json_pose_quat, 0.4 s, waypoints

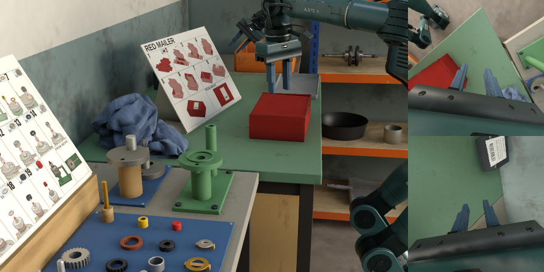R 658 -504 155, 67 -15 -73, 71 -16 68, 30. L 484 284 195, -5 -2 -100, 79 61 -5, 36. Base. Camera 498 1543 523, 14 -93 -34, -99 -13 -3
{"right": {"position": [0.658, -0.504, 0.155], "rotation": [0.287, 0.725, 0.583, 0.229], "gripper": 0.030}, "left": {"position": [0.484, 0.284, 0.195], "rotation": [0.016, -0.441, -0.897, 0.021], "gripper": 0.036}, "base": [0.000, 0.000, 0.000]}

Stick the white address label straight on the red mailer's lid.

{"right": {"position": [0.659, -0.504, 0.155]}, "base": [0.035, -0.054, 0.100]}
